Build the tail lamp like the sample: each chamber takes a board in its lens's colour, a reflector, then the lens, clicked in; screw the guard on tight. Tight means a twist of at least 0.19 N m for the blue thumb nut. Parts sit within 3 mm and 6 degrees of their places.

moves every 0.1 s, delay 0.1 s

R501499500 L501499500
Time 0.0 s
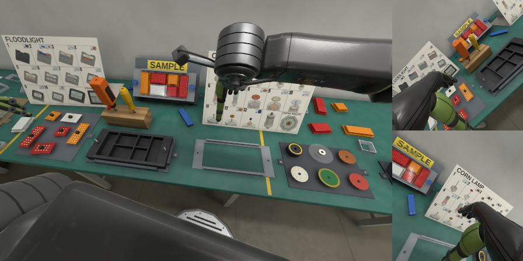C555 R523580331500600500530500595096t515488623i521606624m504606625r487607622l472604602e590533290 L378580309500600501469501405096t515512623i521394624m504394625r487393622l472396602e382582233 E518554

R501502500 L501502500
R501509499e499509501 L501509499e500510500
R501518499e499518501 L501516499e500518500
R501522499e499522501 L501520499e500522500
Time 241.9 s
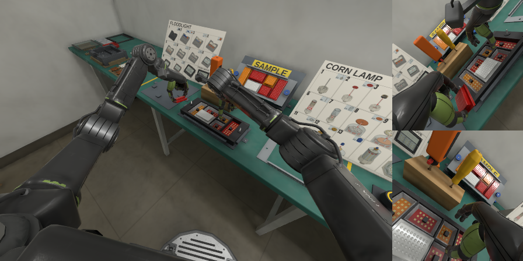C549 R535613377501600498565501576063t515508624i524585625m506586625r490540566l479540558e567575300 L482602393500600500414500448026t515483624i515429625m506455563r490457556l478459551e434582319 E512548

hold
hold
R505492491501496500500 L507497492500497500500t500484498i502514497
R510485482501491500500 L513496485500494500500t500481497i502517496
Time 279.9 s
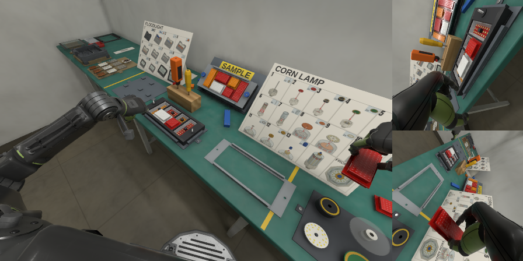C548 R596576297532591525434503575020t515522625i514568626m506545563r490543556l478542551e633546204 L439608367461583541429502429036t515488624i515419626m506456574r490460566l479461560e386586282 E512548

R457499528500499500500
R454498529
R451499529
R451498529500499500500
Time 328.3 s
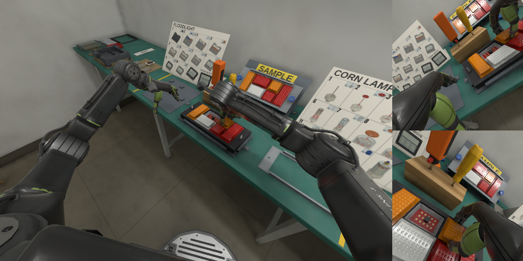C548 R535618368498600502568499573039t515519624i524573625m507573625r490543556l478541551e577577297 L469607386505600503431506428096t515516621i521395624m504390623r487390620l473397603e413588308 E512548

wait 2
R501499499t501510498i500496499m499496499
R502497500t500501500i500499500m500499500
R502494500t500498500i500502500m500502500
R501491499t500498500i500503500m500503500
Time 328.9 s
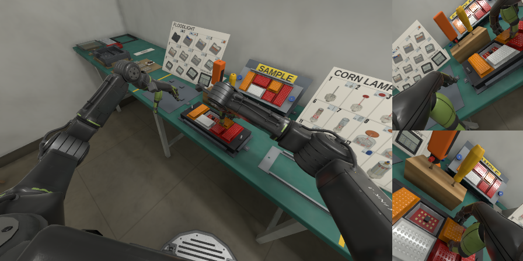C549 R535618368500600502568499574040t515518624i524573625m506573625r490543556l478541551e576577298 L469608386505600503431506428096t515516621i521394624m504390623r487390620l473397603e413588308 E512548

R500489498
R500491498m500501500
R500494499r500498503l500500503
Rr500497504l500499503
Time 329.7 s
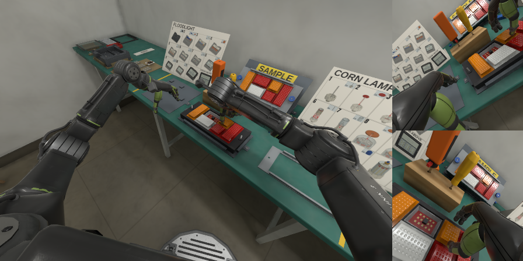C549 R535614368500600502568498573044t515517624i524576625m507576625r490540562l478540556e576575298 L469608386505600503431506428096t515516621i521394624m504390623r487390620l473396603e413588308 E512548

Rt500507499i500497499m500497499r500500501l501500501
R500500498t500504500i500495500m500495500r500500501l500500501
R501501498t500504500i500496500m500496500
R501503499t500503500i500496500m500496500
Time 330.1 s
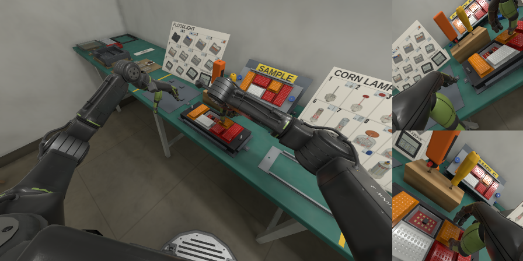C549 R535614368500600502568498573033t515523624i524572625m507571625r490540565l479539559e576575298 L469607386505600503431506428096t515516621i521394624m504390623r487390620l473397603e413588308 E512548

R501504499t500504500i500496500m500496500
R500505499t499500500i500501500m499500500
R501505499t500506499i499497500m500497500r500500498l500500499
R501508499t501513497i499494499m500494498r500500497l500500497
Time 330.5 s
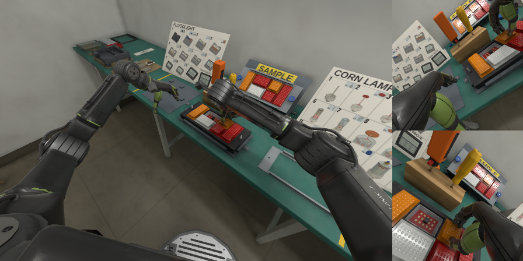C549 R535615368500600503568498574026t515526624i524567625m506567625r490540566l479539560e576576298 L469607386505600503431506428096t515516621i521394624m504390623r487390620l473397603e413588308 E512548

R502510499t502517496i499491498m500492498r500500497l501500497 L501499500
R502512499r500500497
R503514499t502513497i500494499m500496499r500500497l501501497e501503499
R502515498t500504499i500496500m500499500r500500497
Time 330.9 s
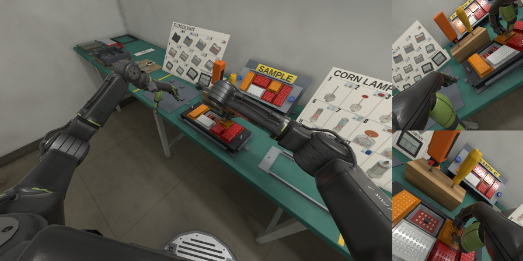C548 R535616369500600503568498574008t516538621i523562624m506560623r490540563l479539557e576577298 L469607386505600503431506428096t515516621i521394624m504390623r487390620l473397603e413588309 E512548

R500516496t500497501i500500501m500502501r500500497l500500498
R500518495t499493502i500503502m500505502r500500497l500500498
R501499500500500500500t499492503i501504502r500501498
Rt499491503i501505502m500506502l500501499
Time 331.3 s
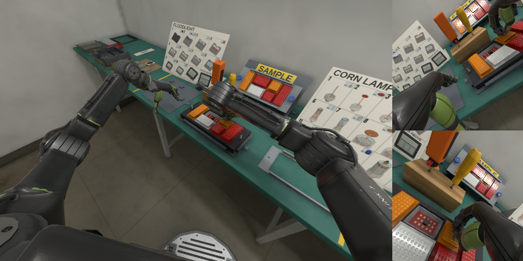C548 R536617370500600505568496573000t516543620i523558623m506557622r490540559l479540554e576576299 L469607386505600503431506428096t515516621i521394624m504390623r487390620l473397603e413588309 E512548

R501501500m500503501r499502500
L501498498
Rl500500501
Rr500500501
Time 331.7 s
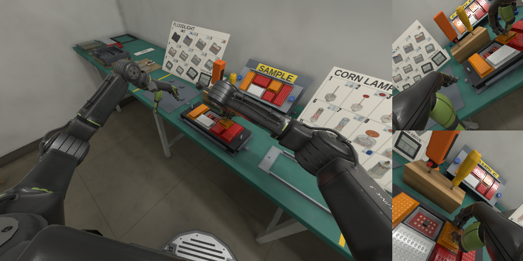C549 R536616370500600505568496573011t515537622i524563625m506563624r490542558l479541553e576576298 L469607386505600503431506428096t515516621i521394624m504390623r487390620l473397603e413588308 E512548

R500500498t500496501 Ll499498499
R500493498t500488503i500508502m500508502r500500502l500500502
R500486498t499475503i500520502m500519502r500499505l500500503 Ll499498498
R501481498t499471501i500525500m500525501l501499505 Ll499496497
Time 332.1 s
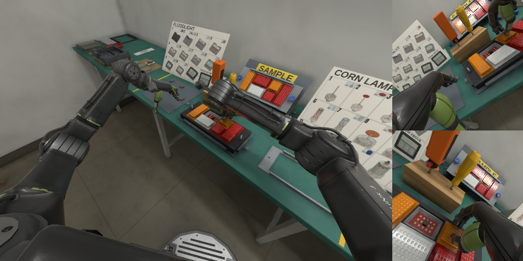C549 R535614369500600505568496573023t515529624i524568626m506568625r490542560l478541555e576575298 L469607386505600503431506428096t515516621i521394624m504390623r487390620l472395602e413588308 E512548

R504483496t500478500i500519499m500519500r500500503l501498503 Ll500497498
R517488488500499500500m500510499r500500502l501499503
R531493479499498500500 Ll500498499
R541496472499498500500l500500501e545501482 Ll499498498
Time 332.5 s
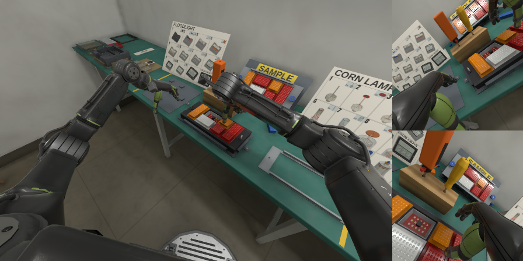C549 R540609366501600505567496574072t515503625i524591626m506590626r490541565l479539559e580573297 L469607386505600503431506428096t515516621i521394624m504390623r487390620l473394601e413588308 E512548

R544496468499497501500r500499501
R546495467499497500500 Ll499497498
R546495467498498500500
R545496468498498500500
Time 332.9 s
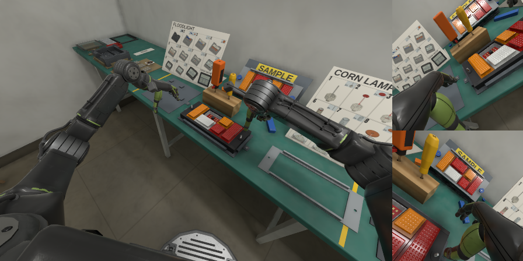C549 R559607353500600504564497577073t515503625i524591626m506591625r490540566l479539560e600574287 L468607386505600503431506428096t515516621i521394624m504390623r487390620l472394601e413588308 E512548

R545496468499497500500
R546496468499497500500e539493459
R546497468499497500500
R546497468499497500500
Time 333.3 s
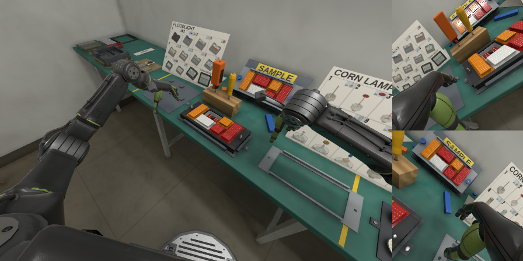C549 R579605339500600502561498579073t515503625i524591626m506591625r490540566l479539560e618574271 L468607386505600503431506428096t515516621i521394624m504390623r487390620l472392600e413588308 E512548

R545498468498498500500
R545499468498498500500
R546499468499497500500
R547499469
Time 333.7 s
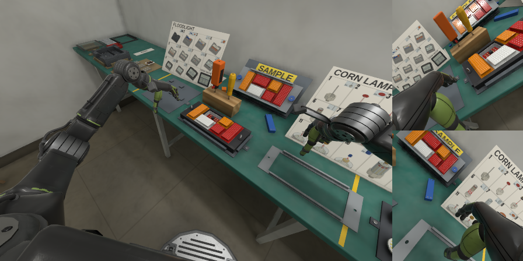C548 R598605326500600500558500582073t515503625i524591626m506591625r490540566l479539560e631570249 L468607386505600503431506428096t515516621i521393624m504390623r487390620l472392600e413588308 E512548

R546499469500498500500
R545499468499498500500
R545498468499498500500
R545499469
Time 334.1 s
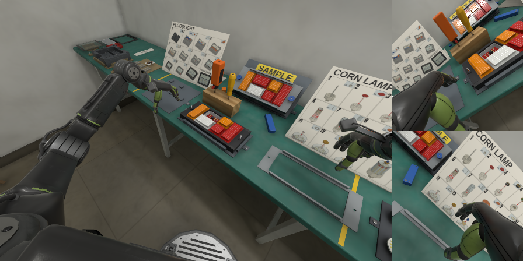C548 R618605313500600499555500584073t515503625i524591626m506591625r490540566l479539560e636561225 L468607386505600503431506428096t515516621i521393624m504390623r487390620l472392600e412588308 E512548

R545499469
R546499468
R545499469e490479465
R544498469501500500500e489483470
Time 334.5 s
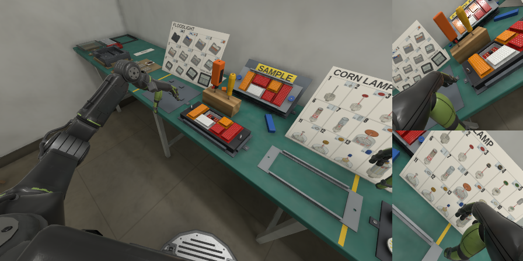C548 R638605299500600499554501584073t515503625i524591626m506591625r490540566l479539560e634549205 L468607386505600503431506428096t515516621i521393624m504390623r487390620l472392600e413588309 E512548

R545498469
R546499468
R545499468
R545499469
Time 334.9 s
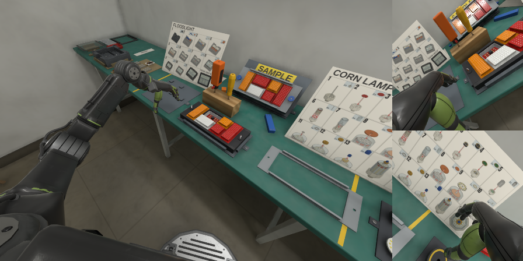C548 R658605286500600499554501584073t515503625i524591626m506591625r490540566l479539560e629542194 L468607386505600503431506428096t515516621i521393624m504390623r487390620l472392600e413588309 E512548

R546500472
R548501477
R550502482
R552504488
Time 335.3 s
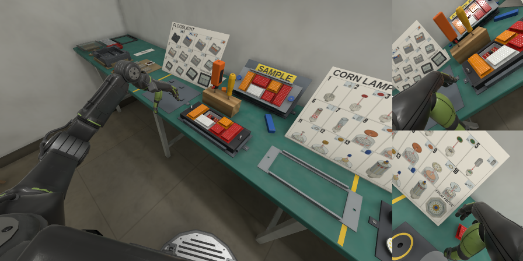C548 R680606275500600499555501584073t515503625i524591626m506591625r490540566l479539560e628541191 L468607386505600503431506428096t515516621i521393624m504390623r487390620l472392600e413588309 E512548

R552506492
R550510494500500499500
R544514495
R529519496
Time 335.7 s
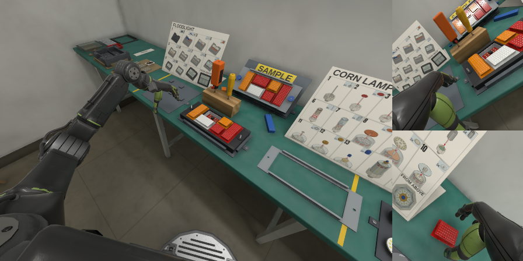C548 R702610272499600499554501584073t515503625i524591626m506591625r490540566l479539560e632549202 L468607386505600503431506428096t515516621i521393624m504390623r487390620l472392600e412588309 E512548

R512519498
R503511498
hold
hold
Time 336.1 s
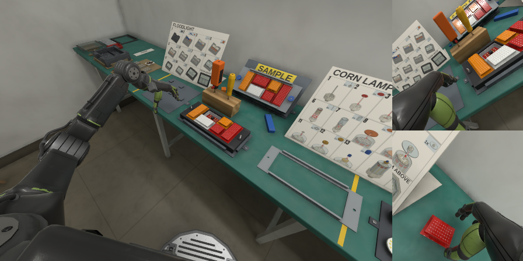C548 R708617271500600499554501584073t515503625i524591626m506591625r490540566l479539560e635554210 L468607386505600503431506428096t515516621i521393624m504390623r487390620l472392600e412588308 E512548

hold
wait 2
R498498500
R497498500
hold
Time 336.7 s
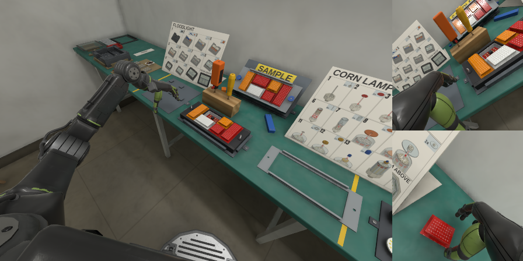C548 R708617271500600499555501584073t515503625i524591626m506591625r490540566l479539560e635554210 L468608386505600503431506428096t515516621i521392623m504390623r487390620l472392600e412588309 E512548

hold
R498500500i500499500m500499500
R494504502501500500500t500504500i500496500m500495500
R490509503
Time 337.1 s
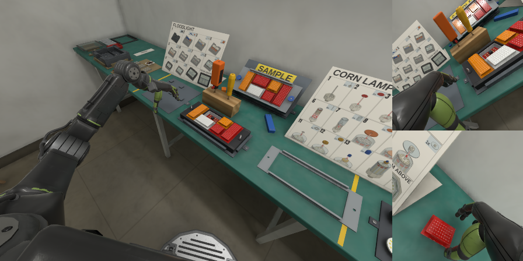C548 R707617271500600499555501584073t515503625i524591626m506591625r490540566l479539560e635554210 L468607386505600503431506428096t515516621i521392623m504390623r487390620l472392600e412588309 E512548

R489511503i500496500m500495500
R489511503501499500500t500503500i500497500
R492510502t500501500i500499500m500499500
R495508502t500508500i500496500m500496500r500501498l500500498
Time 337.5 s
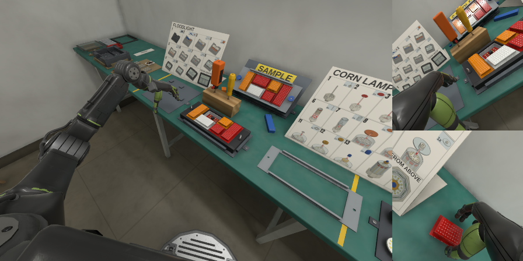C548 R703622273500600500554500584063t515507625i524586626m506585625r490540566l479539560e634553208 L468607386505600503431506428096t515516621i521392623m504390623r487390620l472392600e412588309 E512548

R497504501t500502500i500499500m500498500r500501500l501500500
Rt500509499i500495499m500495499r500500498l501500499
Rt500498500i500501500m500502500r500500501l500500501
hold
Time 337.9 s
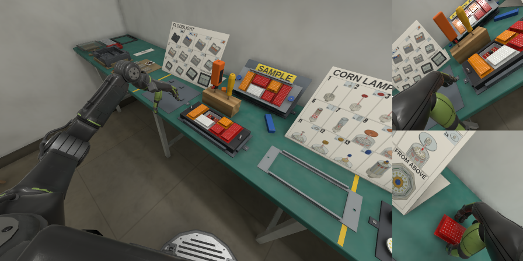C548 R702625273500600500554500584055t515512625i524583625m506582625r490540565l479539559e634553208 L468607386505600503431506428096t515516621i521392623m504390623r487390620l472392600e412588309 E512548

hold
R499498500t500506500i500493500m500494500
Rt500511500i500488500m500488500
R499498500499500500500t500511500i500488500m500488500
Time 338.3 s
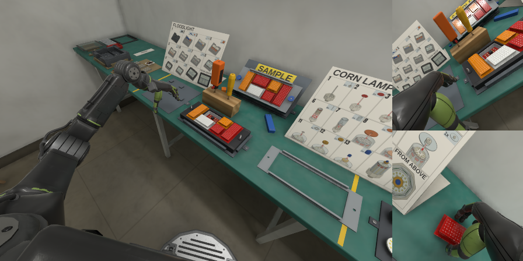C548 R702625273500600500554500584056t515511625i524583626m506582625r490540566l478539560e634553208 L468607386505600503431506428096t515516621i521392623m504390623r487390620l472392600e412588309 E512548

Rt500502500i500499500m500499500
Rt500506498i499499499m500499499r500500498l501500499
R499497499t501514497i499496499m500496498r500500497l501500497
R499491499t501516497i499493499m500493498
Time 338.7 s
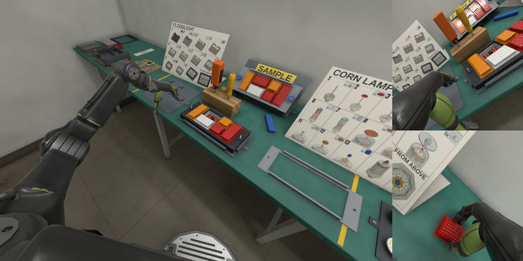C548 R702625273500600499554501584042t515518625i524575625m506575625r490540566l479539560e634553208 L468607386505600503431506428096t515516621i521392623m504390623r487390620l472392600e412588309 E512548

R499482499t501513498r500500497l501500497
R499472499t501516497i500490498m500490498r500500497
R498465499i500489498l501501498
R498468499r500500497l500500498
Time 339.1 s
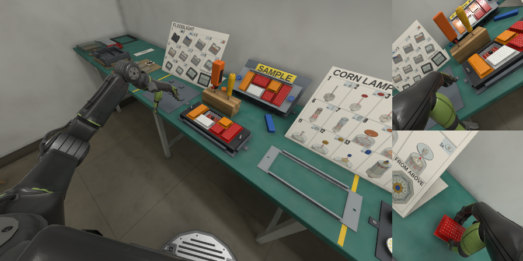C548 R702618273500600500554500584039t516520624i524575625m506574625r490540562l479539556e634552206 L468607386505600503431506428096t515516621i521392623m504390623r487390620l472392600e412588309 E512548

R499476499
R499487500i499491499r500501497l500500498
hold
hold
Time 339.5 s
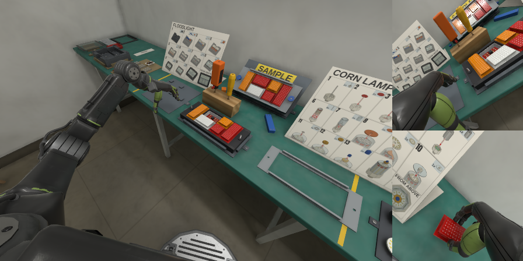C548 R702608273500600499554500584039t515520624i524574625m507574625r490540559l479539554e633550205 L468607386505600503431506428096t515516621i521392623m504390623r487390620l472392600e412588309 E512548

Rr499501498l500501499
R499496499501499500500 L498499497
R499485499501495500500 L496498488500498500500
R499471499500490500500r500502499l500501499 L494498477500497501500
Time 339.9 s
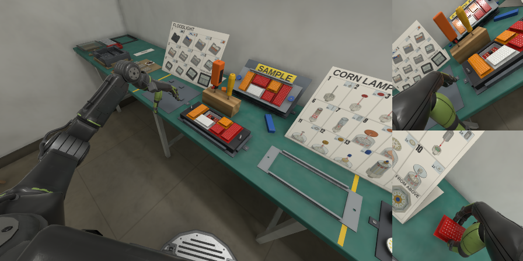C548 R702608273500600500553500585039t516520624i524574626m507574625r490542557l479540552e633550205 L468607386505600503431506428096t515516621i521392623m504390623r487390620l472392600e412588308 E512548

R498457500500485499500 L490498465499495501500
R497448500500482499500 L488497457499493501500
R491446501500481500500 L488497453499493501500
R482450503500481500500 L488497451498493501500
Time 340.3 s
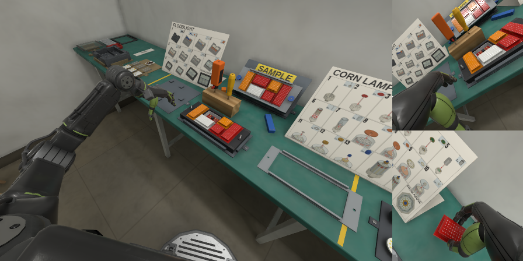C548 R702591274501600500535500594039t515520624i524574626m507574625r490543556l478541551e634552209 L465607372503600503437504423096t515516621i521392623m504390623r487390619l472392600e402590301 E512548

R469460507500480500500 L488497451498493501500
R457471511500480500500 L487497451498493501500
R450481513500481500500 L487497451498493501500
R447488514500481500500 L488497453498493500500
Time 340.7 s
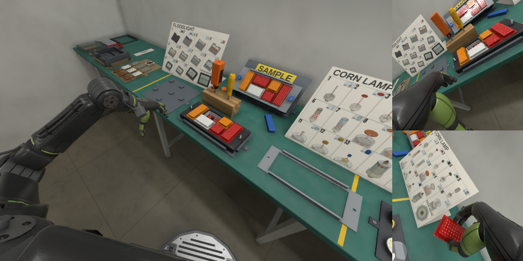C548 R690574277500600501507499600039t515520624i524574626m507574625r490543556l478541551e635552212 L460606351501600502445502416096t515516621i521392623m504390623r487390619l472392600e390587288 E512548

R445491514500480500500 L490497460498494500500
R445491515500480500500e500501493 L492498470498495501500
R446491515500481501500 L495499484
R447491516500482501500
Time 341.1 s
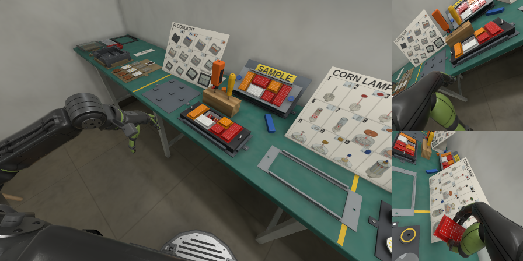C548 R668570283501600501478500598039t516520624i524574626m507574625r490543556l478541551e634550207 L457605335500600501453501412096t515516621i521392623m504390623r487390619l472392600e381579278 E512548

R445491516500488501500
R445491516500495501500
R444491515
R445491515
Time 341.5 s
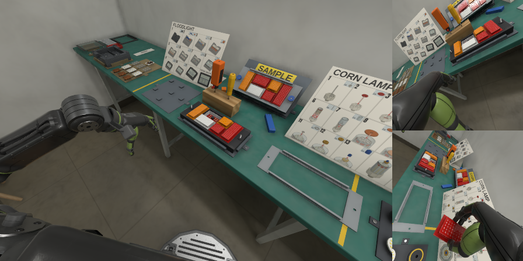C548 R645566289501600501461500592039t516520624i524574626m507574625r490543556l478541551e634550206 L456604333500600500453500412096t515516621i521392623m504390623r487390619l472392600e380578277 E512548

R445491515499500501500
R446490515
R446491515
R447491515
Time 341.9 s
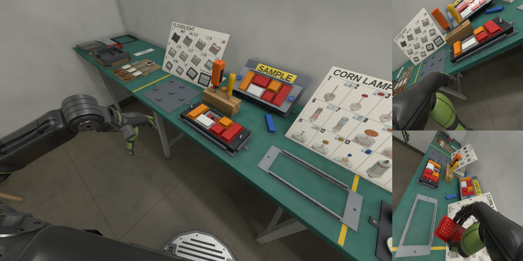C548 R622562296500600500461500592039t516520624i524574626m507574625r490543556l478541551e635551211 L456604333500600500453500412096t515516621i521392623m504390623r487390619l472392600e380578277 E512548

R446490515e502502533
R446490514e501500538
R446491515500500500500e499497543
R448492514
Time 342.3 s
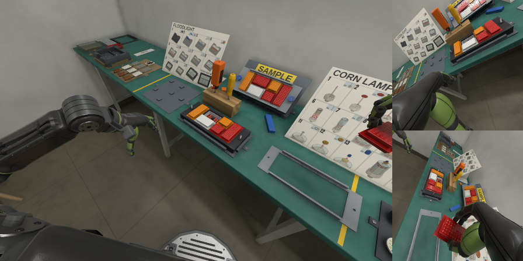C548 R598559302500600501461499592039t516520624i524574626m507574625r490543556l478541551e636552225 L456605333500600500453500412096t515516621i521392623m504390623r487390619l472392600e380578277 E512548

R455491512
R465493509
R480496505
hold
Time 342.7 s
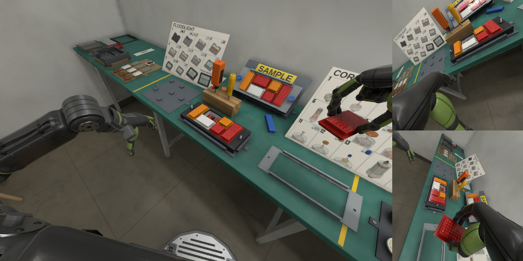C548 R579556307500600500461500592039t516520624i524574626m507574625r490543556l478541551e634550243 L456605333500600500453500412096t515516621i521392623m504390623r487390619l472392600e380578277 E512548

hold
R501499498
hold
hold
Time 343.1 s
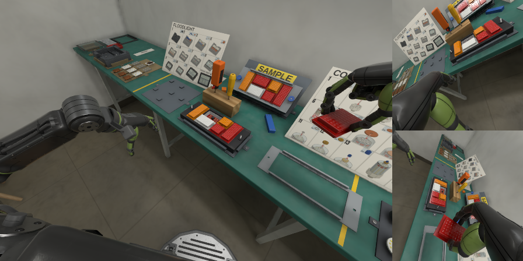C548 R578555308500600501461499592039t516520624i524574626m507574625r490543556l478541551e634550244 L456605333500600500453500412096t515516621i521392623m504390623r487390619l472392600e380578277 E512548

hold
R501500499 L499499500
hold
hold
hold
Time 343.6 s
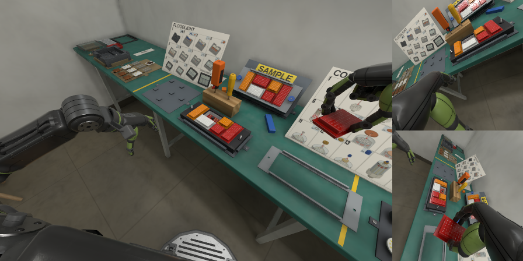C548 R578556308500600501461499592039t516520624i524574626m507574625r490543556l478541551e634550244 L456605333500600500453500412096t515516621i521392623m504390623r487390619l472392600e380578277 E512548

Li500499499m500501500
Lt499499501i498500500m499515501r500509502
Lt499498502i496500500m500547488r500540498l501521508
Lt500497502i495500500m501560465r502565472l505554500
Lm502543456r502555451l507566472
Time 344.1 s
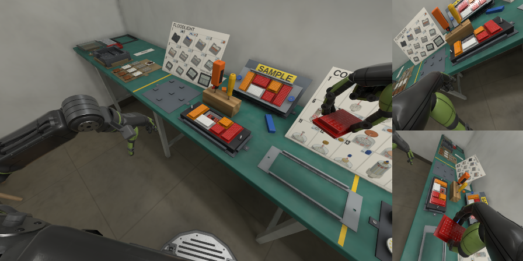C548 R578556308500600501461499592039t516520624i524574626m507574625r490543556l478541551e634550244 L456605333500600500453500412091t515515622i518393623m504426618r487419620l472406606e380578277 E512548

Lm502518466r502526452l505542455
Lr501505474
Rt502517497 Lm500502494l501500484
Ll501500494
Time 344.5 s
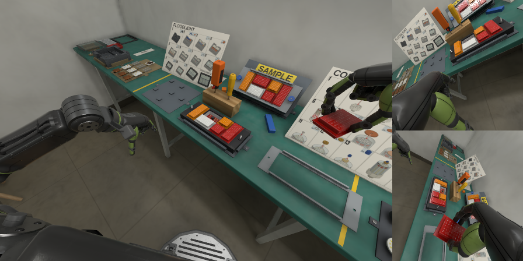C548 R578556308500600501461499592039t516520624i524574626m507574625r490543556l478541551e634550244 L456605333500600500453500412072t515513623i516396624m506456576r490460567l478461564e380578277 E512548

B501502498
Lm500500499 B503507493
B505514487
B508522480
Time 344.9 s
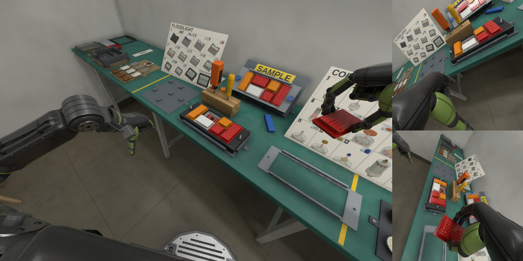C548 R578556308500600501461499592039t516519624i524573626m507573625r490543556l478541551e634550245 L456605333499600500453500412072t515513623i515396624m506457574r490460567l479461560e380578276 E512548

B512529473
B515536466
B517542461
R500499501 B520548455
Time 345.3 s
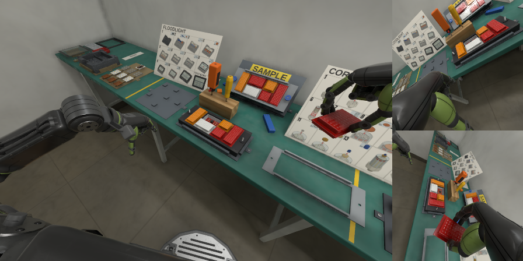C548 R578556308500600501461499592039t516519624i524573626m507573625r490543556l478541551e635550245 L456605333500600500453500412072t515513623i515396624m506457574r490460567l479461560e381578274 E512548

B522552450
B525557446
B526560444
B527563440
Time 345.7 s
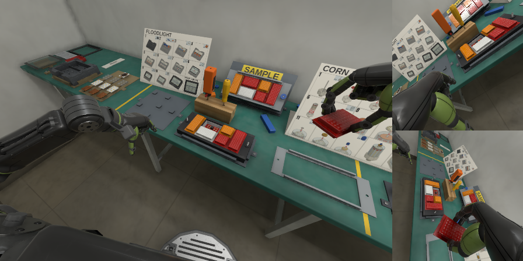C548 R578555308500600501461499592039t516519624i524573626m507573625r490543556l478541551e636550245 L456605333500600500453500412072t515513623i515396624m506457574r490460567l479461560e382578273 E512548

B528564438
B529565438
B529565438
B528564439
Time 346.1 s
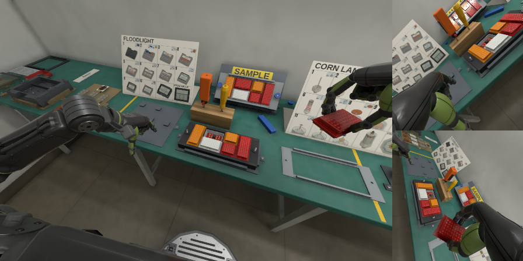C548 R578555308500600501461499592039t516519624i524573626m507573625r490543556l478541551e637550245 L456605333500600500453500412072t515513623i515396624m506457574r490460567l479461560e383578272 E512548

B527563440
B525560444
B525557446
B523553450
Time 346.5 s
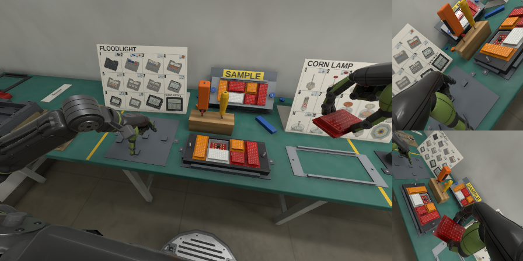C548 R578555308500600501461499592039t516519624i524573626m507573625r490543556l478541551e637550245 L456605333500600500453500412072t515513623i515396624m506457574r490460567l479461560e382578273 E512548

B520548454
B517542460
B515536466
B512530472
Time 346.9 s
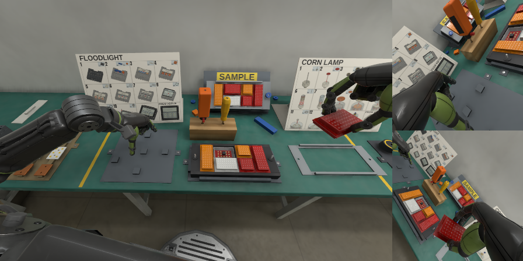C548 R578556308500600501461500592039t516519624i524573626m507573625r490543556l478541551e636550244 L457605333500600500453500412072t515513623i515396624m506457574r490460567l479461560e382578274 E512548

B509522479
B506515486
B503508493
hold
